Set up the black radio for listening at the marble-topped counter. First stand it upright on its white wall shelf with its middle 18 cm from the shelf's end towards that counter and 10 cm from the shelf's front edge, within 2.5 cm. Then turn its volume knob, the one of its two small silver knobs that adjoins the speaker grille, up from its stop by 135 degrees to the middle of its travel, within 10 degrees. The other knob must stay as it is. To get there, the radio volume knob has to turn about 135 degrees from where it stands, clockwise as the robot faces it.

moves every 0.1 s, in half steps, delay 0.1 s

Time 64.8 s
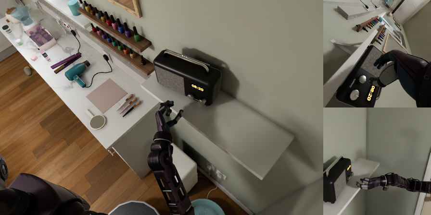C556 R489663357571500571430492571033t512517604i520562606m505563605r491534555l482533550e490698256

R521500512481488478500
R526498514477488475500
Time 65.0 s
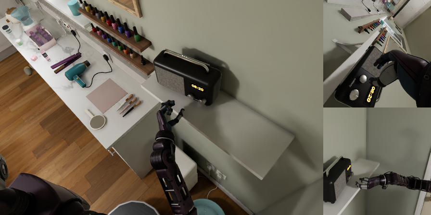C556 R491663358569499573427499569033t512517604i520562606m505563605r491534555l482533550e492694255

R526500514477486475500
R526500514479486474500
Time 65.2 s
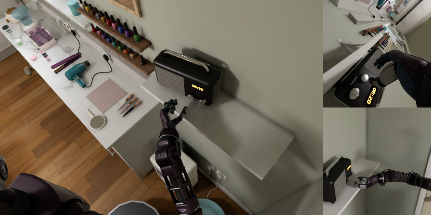C556 R494663360565499576424513564033t512517604i520562606m505563605r491534555l482533550e497683253

R526500514480488476500
R527498520484490481500
